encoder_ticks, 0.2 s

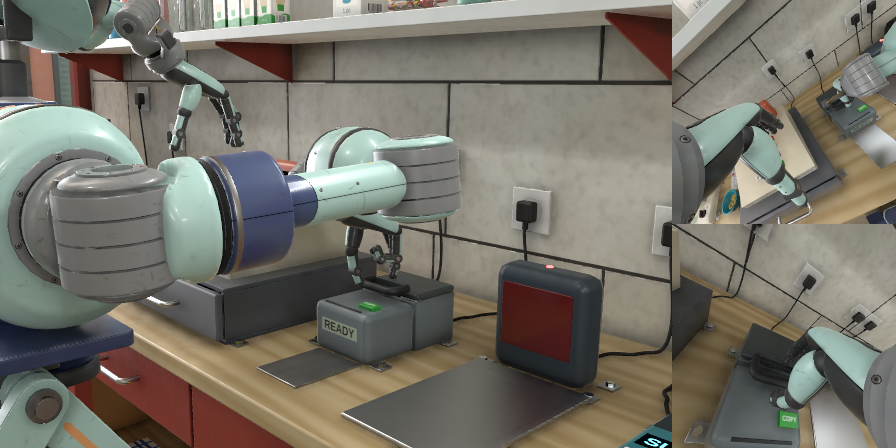R joints 94 9 -96 86 -128 87 -84, 619 37 127, 8 0 -100, 96 -26 8, 29, tips 15 17 124, 15 79 126, 7 44 74, -10 40 66. L joints -5 129 36 128 105 -63 59, 428 242 346, 0 0 -100, -100 0 0, 96, tips 15 12 123, 21 -106 124, 4 -106 125, -13 -107 122. Torso joints 393. Camera -199 -801 448, 64 74 -20, 75 -66 0
3118,2146,960,3032,592,3040,1094,29,15,17,124,15,79,126,7,44,74,-10,40,66,1988,3513,2455,3500,3240,1331,2721,96,15,12,123,21,-106,124,4,-106,125,-13,-107,122,393

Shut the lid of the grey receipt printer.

3159,2158,987,3084,631,3089,1103,29,15,17,124,15,78,126,7,44,74,-10,40,66,1989,3513,2455,3501,3240,1330,2722,96,15,12,123,21,-106,124,4,-106,125,-13,-107,122,393
